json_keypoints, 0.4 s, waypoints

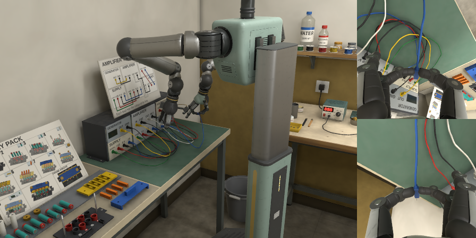R 503 -127 91, 25 8 -97, 37 92 17, 5, tips 0 -12 128, 23 80 144, 0 11 130, -23 84 143. L 358 251 160, 18 19 -96, -81 59 -3, 5, tips 0 12 128, 23 -81 144, 0 -10 131, -23 -86 142. Base. Camera -892 1245 815, 70 -61 -36, -66 -75 -3
{"right": {"points": [473.2, -136.1, 207.3, 498.1, -138.5, 89.3, 507.4, -115.4, 93.4], "thumb": [0.0, -12.4, 127.8], "index": [23.0, 79.9, 144.4], "middle": [0.0, 10.6, 130.4], "ring": [-23.0, 83.8, 143.2]}, "left": {"points": [336.9, 227.3, 276.0, 347.9, 258.0, 159.8, 368.3, 243.3, 160.6], "thumb": [0.0, 12.4, 128.2], "index": [23.0, -80.7, 144.1], "middle": [0.0, -10.5, 130.6], "ring": [-23.0, -86.0, 141.9]}, "base": [0.0, 0.0, 0.000]}

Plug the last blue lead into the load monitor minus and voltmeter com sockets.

{"right": {"points": [544.5, -125.1, 188.4, 568.5, -107.2, 71.7, 567.1, -87.8, 76.1], "thumb": [0.0, 4.4, 115.7], "index": [23.0, 77.9, 145.4], "middle": [0.0, -17.5, 108.2], "ring": [-23.0, 88.3, 140.1]}, "left": {"points": [405.0, 150.0, 308.7, 426.5, 172.5, 192.4, 436.3, 155.1, 192.6], "thumb": [0.0, -5.4, 115.1], "index": [23.0, -79.1, 144.9], "middle": [0.0, 17.7, 107.5], "ring": [-23.0, -88.3, 140.1]}, "base": [-0.1, 0.0, 0.000]}
